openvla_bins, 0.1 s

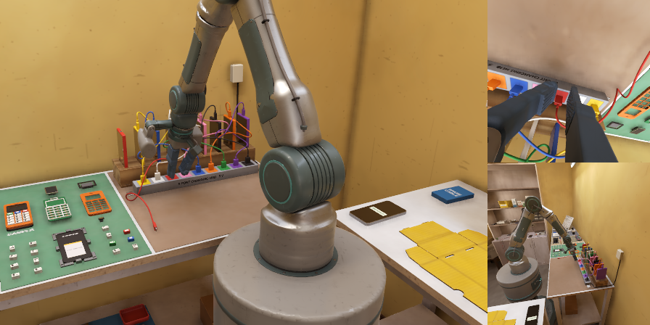R -204 28 1350, -24 77 60, -86 12 -49, 21. Base. Camera 622, 3 -92 -39

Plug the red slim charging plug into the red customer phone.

128 128 128 128 128 128 60 128 128 128
